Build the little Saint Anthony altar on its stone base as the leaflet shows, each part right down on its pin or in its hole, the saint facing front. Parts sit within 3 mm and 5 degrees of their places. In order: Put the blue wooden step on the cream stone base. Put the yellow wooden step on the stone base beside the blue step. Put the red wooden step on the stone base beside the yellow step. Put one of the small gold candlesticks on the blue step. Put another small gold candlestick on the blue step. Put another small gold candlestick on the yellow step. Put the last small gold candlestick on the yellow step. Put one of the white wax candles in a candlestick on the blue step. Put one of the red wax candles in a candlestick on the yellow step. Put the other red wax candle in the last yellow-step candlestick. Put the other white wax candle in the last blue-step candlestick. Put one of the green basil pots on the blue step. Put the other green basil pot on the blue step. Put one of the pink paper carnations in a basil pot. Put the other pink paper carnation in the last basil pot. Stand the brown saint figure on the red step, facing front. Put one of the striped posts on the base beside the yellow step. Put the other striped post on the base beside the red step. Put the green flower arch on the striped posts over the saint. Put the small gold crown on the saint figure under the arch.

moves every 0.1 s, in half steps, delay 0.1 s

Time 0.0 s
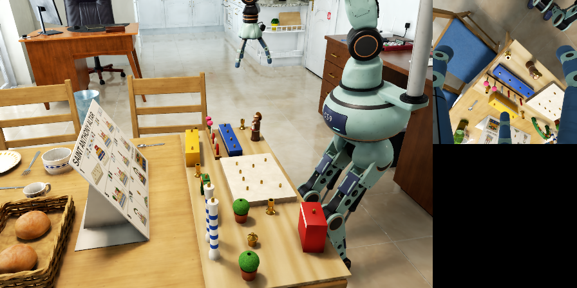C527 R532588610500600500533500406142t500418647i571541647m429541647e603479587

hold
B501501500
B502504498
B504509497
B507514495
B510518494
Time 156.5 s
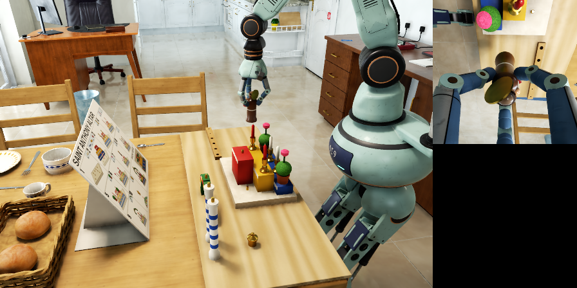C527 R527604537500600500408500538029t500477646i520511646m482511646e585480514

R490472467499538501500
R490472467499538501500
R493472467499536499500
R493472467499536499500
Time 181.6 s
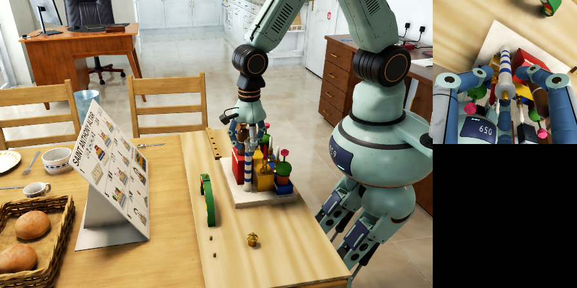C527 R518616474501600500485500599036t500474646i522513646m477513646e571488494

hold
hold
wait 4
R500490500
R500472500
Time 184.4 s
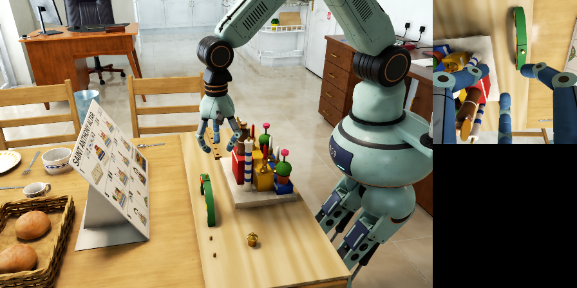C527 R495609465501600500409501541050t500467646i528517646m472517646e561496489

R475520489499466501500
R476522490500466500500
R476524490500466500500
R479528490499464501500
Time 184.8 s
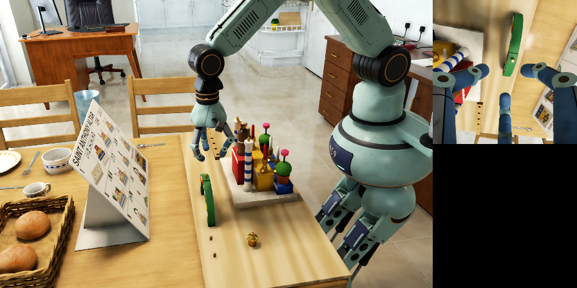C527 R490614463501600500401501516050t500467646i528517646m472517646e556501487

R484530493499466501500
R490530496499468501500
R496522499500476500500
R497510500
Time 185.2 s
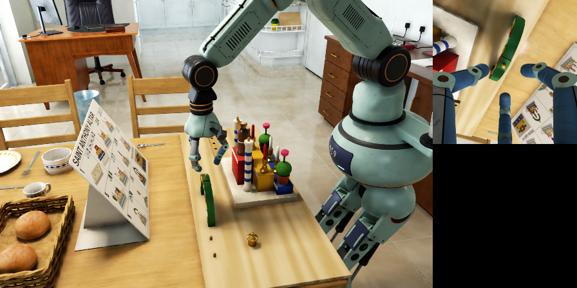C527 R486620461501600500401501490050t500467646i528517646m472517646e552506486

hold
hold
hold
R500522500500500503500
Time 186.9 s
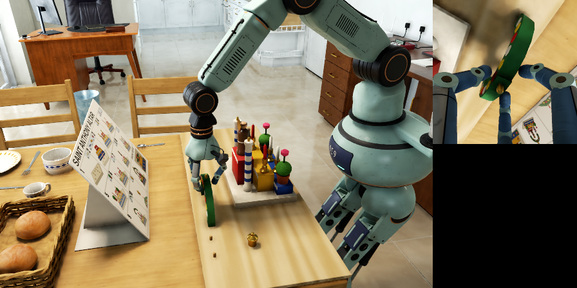C527 R485636461499600500401499485043t500471646i525515646m475515646e546514483

Rt500504500i497498500m503498500
Rt500504500i497498500m504498500
Rt500504500i497498500
Rt500504500i497498500m504498500
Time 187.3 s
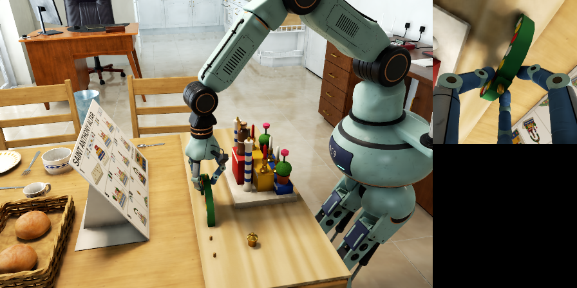C527 R485636461499600500401499485033t500476646i522513646m479512646e546514483

Rt500504500i497498500m503498500
Rt500499500i496498500m504498500
Ri501500500m504497500
Rm504497500
Rm504497500
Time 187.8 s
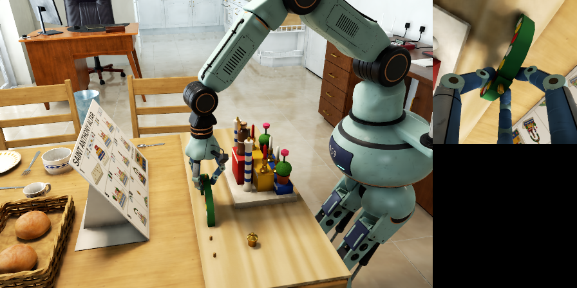C527 R485636461499600500401500485028t500477647i519511646m482511647e546514483

Rt500502499i498499499m501498499
Rt500506498i493496498m505496497
Rt500509497i489494496m508494495
hold
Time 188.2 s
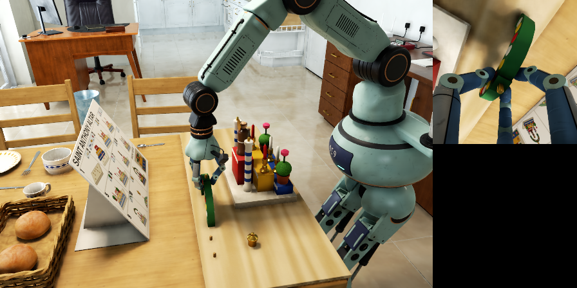C527 R485636461499600500401500485024t500477646i517510645m486510646e546514483

R500498500t500509497i495496498
R500484500i499496499m503494498
R500470500t500508497
R503454503i500495499m502493498
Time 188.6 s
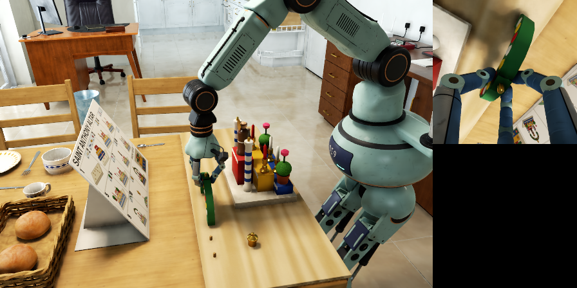C527 R485634461499600500401500485019t500478646i513510644m489509645e546514484

R503440506501500499500
R511424514500500497500
R520412523500500497500i500495499m501492498
R528406534500500497500
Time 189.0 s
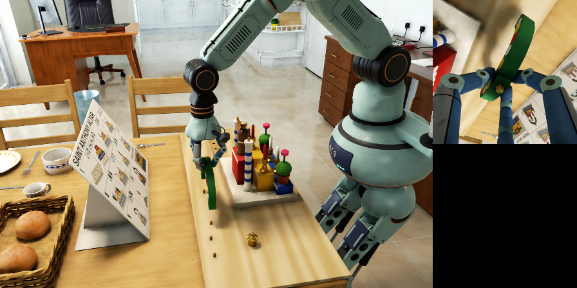C527 R487619463500600500401500485019t500477646i513509644m489509645e552506486

R535412541501500496500
R542416548501500496500i496497498m505495497
R545424551
R548426557500500497500
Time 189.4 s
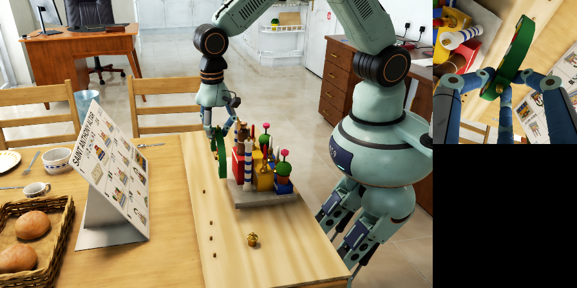C527 R496600473502600500401502485019t500477647i512509644m489509645e564493493

R551430557500500494500
R552432558i498496499
R551438557501500496500
R545454551
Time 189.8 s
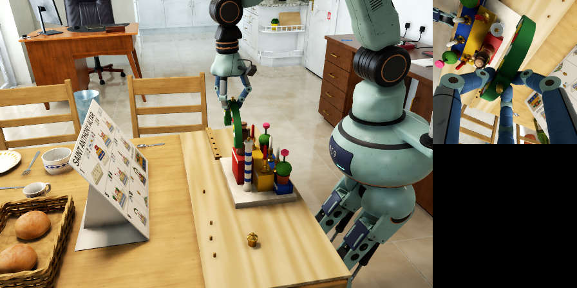C527 R507585485504600500401504485018t500477647i511509644m490509644e578483500

R535474541
R523498528i499495498m502494498
R511518514500500497500
R503516506i498496498m503495498
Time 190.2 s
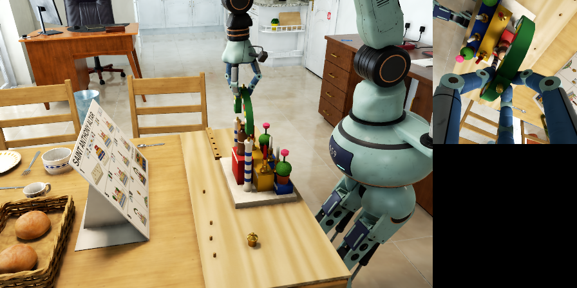C527 R514581493505600500401505485018t500477647i512509644m490509644e588479503

hold
R500500500
hold
R500502500
R499508501501500501500
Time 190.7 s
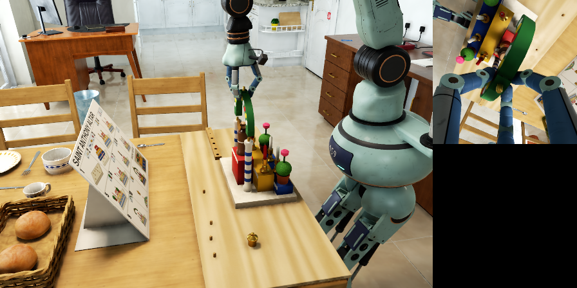C527 R514583493506600500401506485018t500477647i512509644m490509644e587479503

R500514503
R499518501500500503500
R499518501
R500516500
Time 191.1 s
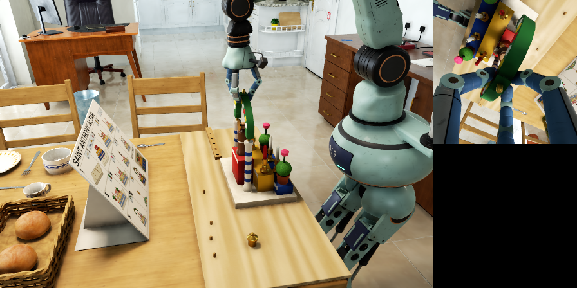C527 R514585493505600501401505485018t500477647i512509644m490509644e586479503

R500512500
R500508500
hold
hold
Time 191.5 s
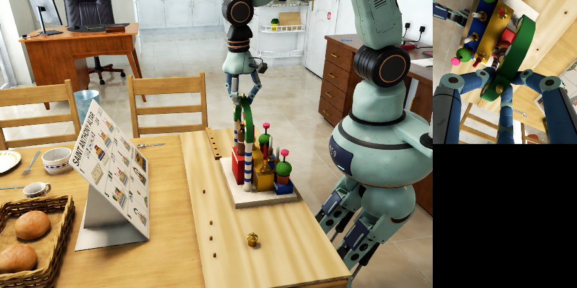C527 R514588493504600501401504485018t500477647i511509644m490509644e585480503

Rt500504499i499498500m502497499
Rt500499500i500499500m500499500
Rt500498500i502501500m498501500
Rt500496500i504502500m496502500
Rt500491500i512506501m486507501
Ri512505502m485506502
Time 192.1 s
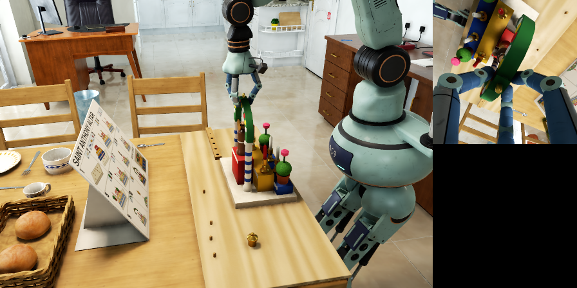C527 R514588493504600501401504485022t500474647i513510644m489510644e585480503

Rt500497500i510504502
hold
Ri503501501
hold
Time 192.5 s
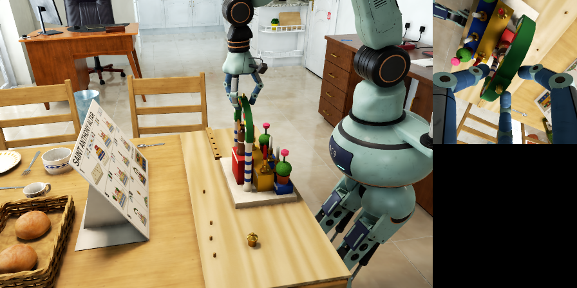C527 R514588493504600501401504485045t500468647i525515646m475516646e585480503

Rm499500500
Ri501500500
R500488500
R500470500
R500454500
R500444497
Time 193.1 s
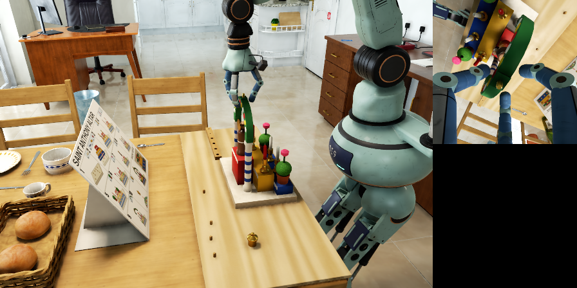C527 R514585493504600501401504485046t500468647i527515647m474516646e586479503

R500452489
R501474473500498500500
R501502453
R503528435500496500500
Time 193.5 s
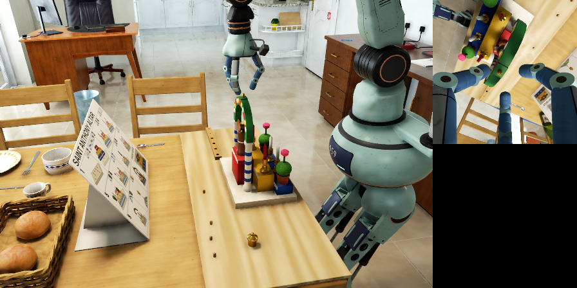C527 R514576491504600501401504485046t500468647i527515647m474516646e590478503

R503548421499494501500
R504558414499494501500
R504560414499496501500
R506560415499496501500
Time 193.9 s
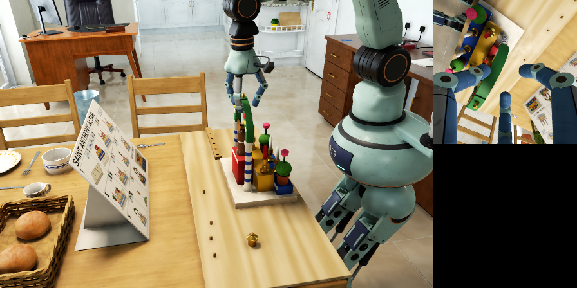C527 R514585474503600501402503481046t500468647i527515647m474516646e585480498

R506562415499494501500
R504562417499494501500
R503562415499494501500
R504562414499494501500
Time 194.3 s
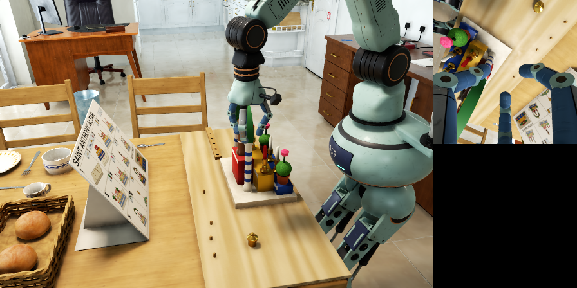C527 R515597458503600501403503478046t500468647i527515647m474516646e576486489

R504564417497494503500
R504568419
R503574424499496501500
R503578432499494501500
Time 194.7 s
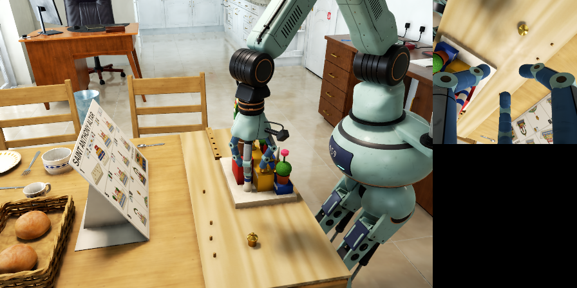C527 R516613437501600501404502474046t500468647i527515647m474516646e568495477

R503584443497494503500
R503590455497494503500
R501584467
R501566484499498501500
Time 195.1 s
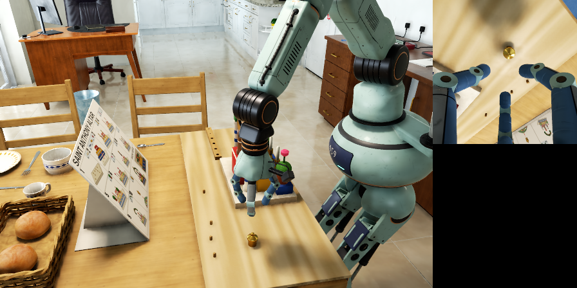C527 R516631424500600500405500469046t500468647i527515647m474516646e561507465

R500540494499498501500
R500516500
hold
hold
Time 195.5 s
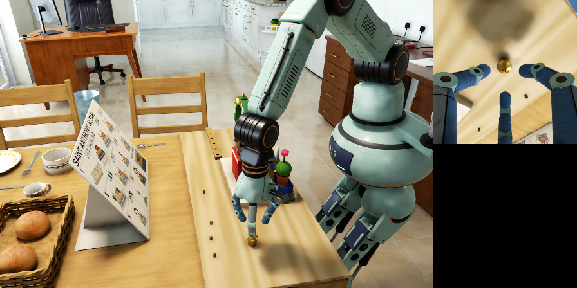C527 R517641421500600500405500468046t500468647i527515647m474516646e558513462

hold
R499518501t500503499i498499499m502498499
R499538501t500507498i493496498m506496498
R499550501t500502500i498499500m501499500
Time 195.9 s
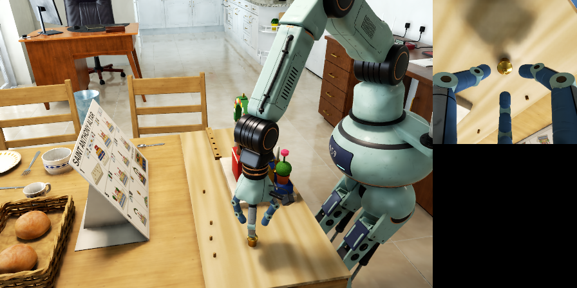C527 R516644422500600500405500468044t500470646i526515646m475515646e558514461

R500548500t500504499i495497499m504497499
R500540500t500498501i502501501m498501501
R500526500
R500512500
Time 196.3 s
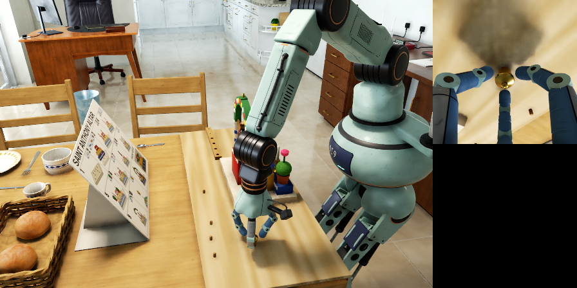C527 R516653422500600500405500468038t500473646i523513646m477513646e555521459

hold
hold
Rt500505500i496498500m503498500
hold
Rt500505500i496498500m503498500
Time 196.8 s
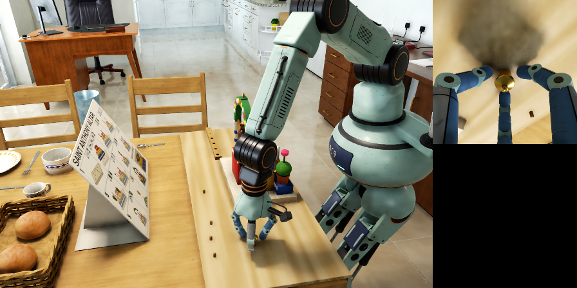C527 R516654422500600500405500468037t500474647i523513646m476513646e554522458

Rt500505500i496498500m503498500
Rt500505500i496498500m503498500
Rt500505500i496498500m503498500
Rt500505500i496498500m503498500
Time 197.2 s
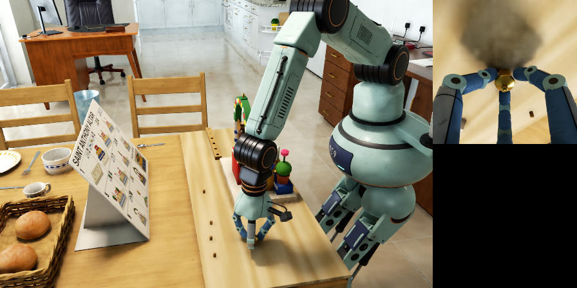C527 R516654422500600500405500468027t500480647i518511646m480511646e554522458

Rt500505500i496498501m503498501
Rt500500499i501500500m504498501
Rt500503498i497498498m503499499
Rt500506497i492495495m507497496
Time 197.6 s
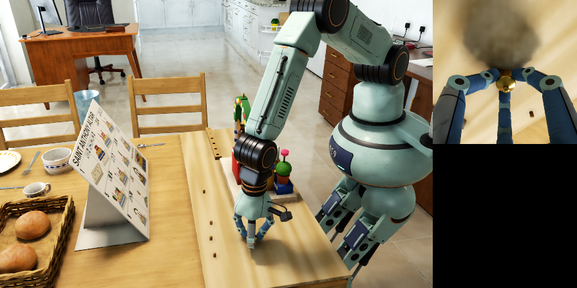C527 R516654422500600500405500468023t500482647i517510647m482510648e554522458

Rt500506498i493496497m505498497
R500496500501498501500m504497497
R500478500t500504499
R501456501500496500500
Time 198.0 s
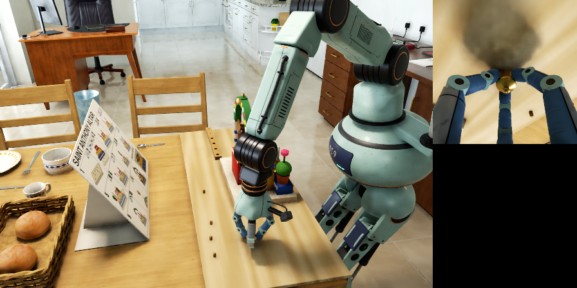C527 R516653422499600500405499467021t500484646i516510646m483510646e554522458

R501430507499492499500
R500410514500488500500
R499400524500488500500
R500402531501488499500t500505498i493496497m506497498
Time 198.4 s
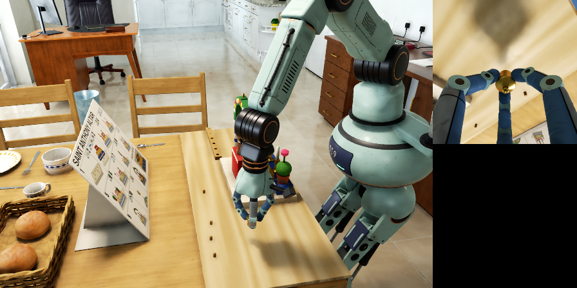C527 R516637424499600500408499461021t500483647i516510646m482510646e559511463

R499406541501486499500t500506497m507496497
R499410549501486499500i492495496
R499414558501488499500t500506497
R499418564501488499500
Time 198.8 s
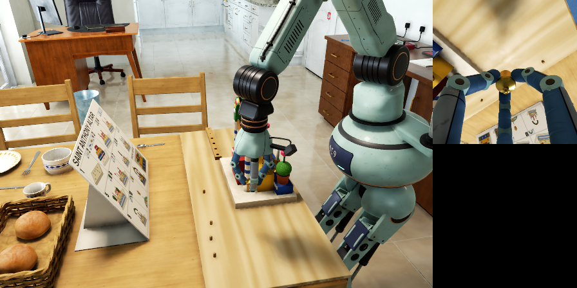C527 R516616434499600500412499452020t500484646i515510646m483510646e567497474

R497424571501486499500
R497430576501486499500
R499436581501488499500
R499436581500488500500
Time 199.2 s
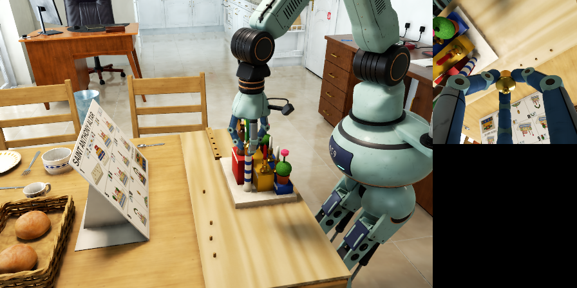C527 R516600450500600500418500443020t500484646i515510646m483510646e575487486

R499438583500486500500
R499440583501486499500
R497438582501488499500
R497438582501488499500
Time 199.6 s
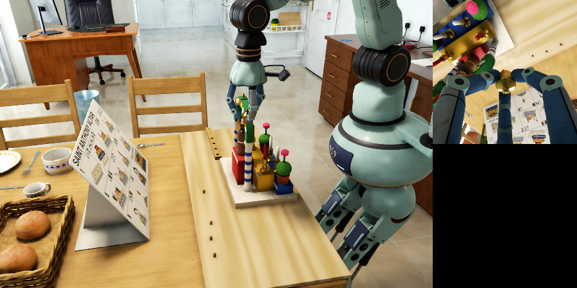C527 R516588466500600499423500436020t500484646i515510646m483510646e585481496

R497440582501488499500
R497444582501488501500
R499458572501488501500
R499478558501492499500
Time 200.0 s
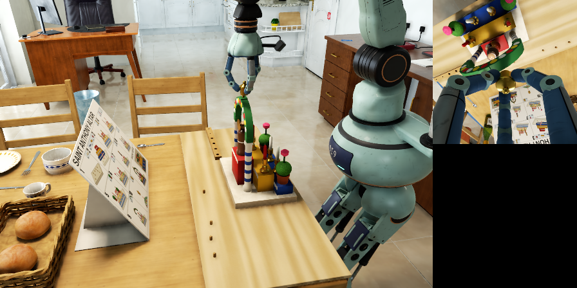C527 R516573486500600499430499429020t500484646i515510646m483510646e594477503

R497502537501494499500
R497518520
R499516507
hold
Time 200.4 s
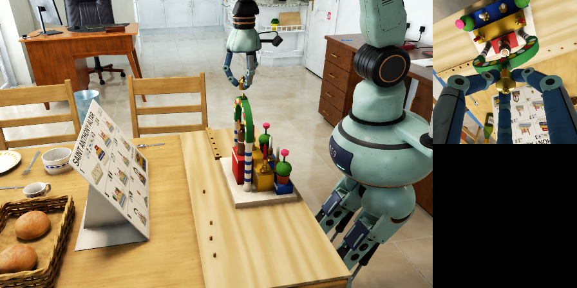C527 R516574493501600500433500426020t500484646i515510646m483510646e595476504

R500502500
R500500500500498500500
R500500500
hold
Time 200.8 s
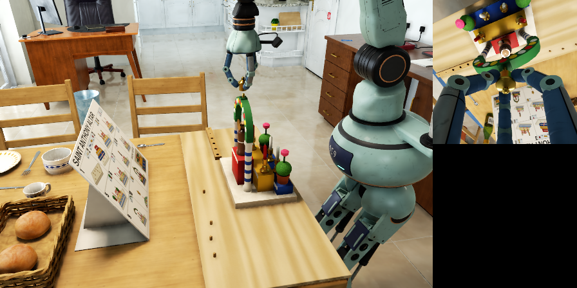C527 R516574494501600500433500425020t500484646i515510646m483510646e594477504

R500502500
R501510501
R504516501499500499500
R503518500
R500516500
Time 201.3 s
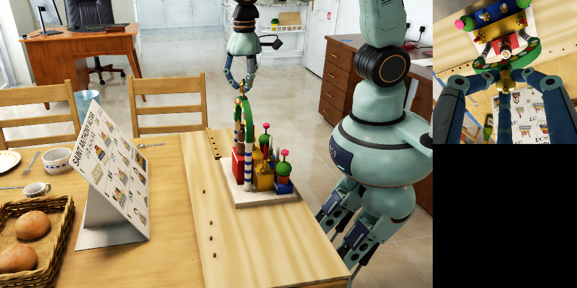C527 R516576494501600499434500425020t500484646i515510646m483510646e594477504

R500516500
R500514500
R500508500
hold
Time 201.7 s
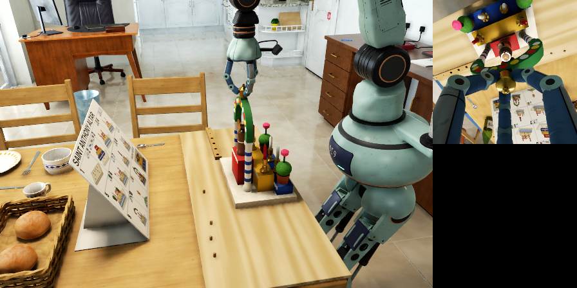C527 R516580494501600499434500425020t500484646i515510646m483510646e592477504

hold
Rt500503499i496498498m504498498
Rt500501500i499500500m501500500
Rt500498500i502501500m498501500
Rt500496500i504502500m496502500
Rt500487500i509505500m491505500
